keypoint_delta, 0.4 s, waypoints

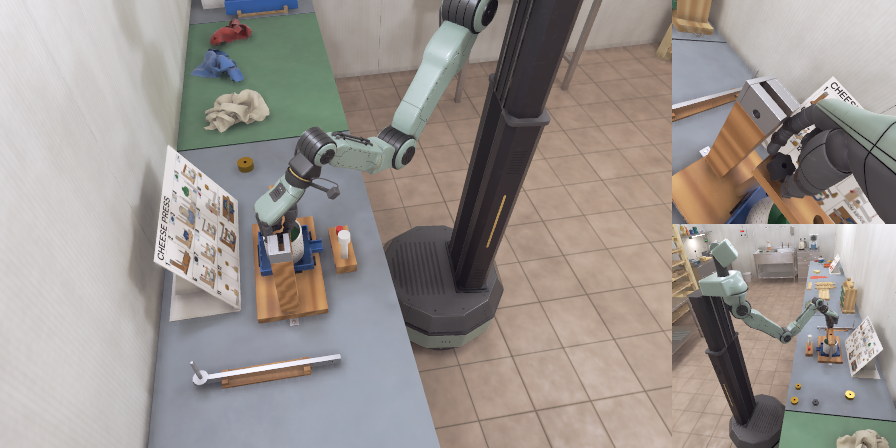R -161 909 747, -1 100 0, -88 0 -47, 10, tips -1 34 149, 41 74 150, 8 54 83, -13 51 75. Base. Camera 1969, -2 75 66, 100 3 0

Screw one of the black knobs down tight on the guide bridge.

R500500500491500495509500505t510510500i493490498m500500500r500500500 B500500500
